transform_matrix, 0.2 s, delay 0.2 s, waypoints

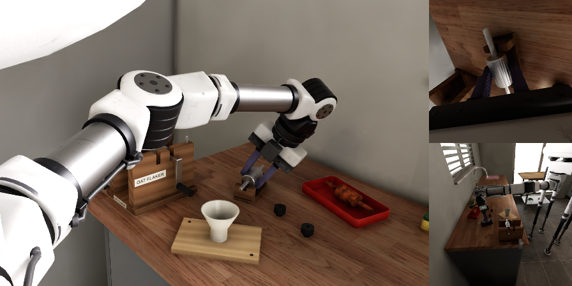R 905 -106 853, 7 49 -87, -22 -84 -49, 32. Base. Camera 102 -248 1261, 89 26 -38, 30 -95 5
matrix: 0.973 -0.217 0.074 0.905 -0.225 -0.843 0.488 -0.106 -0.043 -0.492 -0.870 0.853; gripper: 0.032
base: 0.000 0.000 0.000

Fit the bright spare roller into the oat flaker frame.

matrix: 0.821 -0.489 0.295 0.893 -0.570 -0.664 0.484 -0.068 -0.041 -0.565 -0.824 0.933; gripper: 0.001
base: 0.000 0.000 0.001
